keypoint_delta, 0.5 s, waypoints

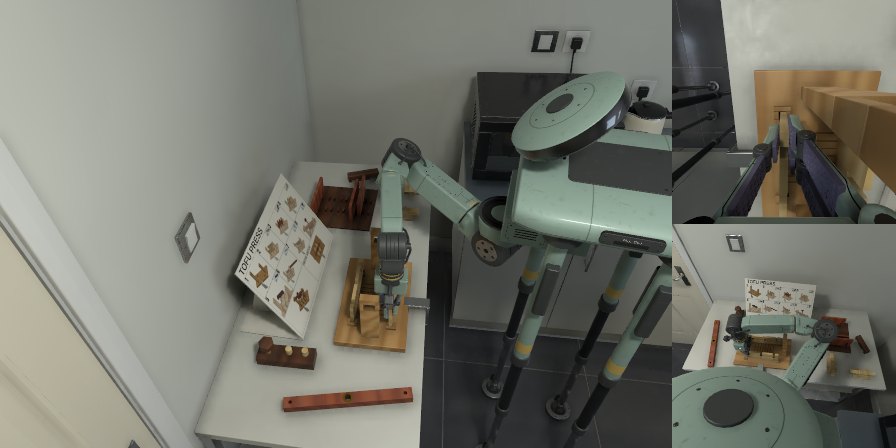R 76 1135 847, 0 100 -2, -99 0 16, 9. Base. Camera 1227, -5 69 72, 100 7 0

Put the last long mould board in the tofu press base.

R501508497493500505511501502 B500500500
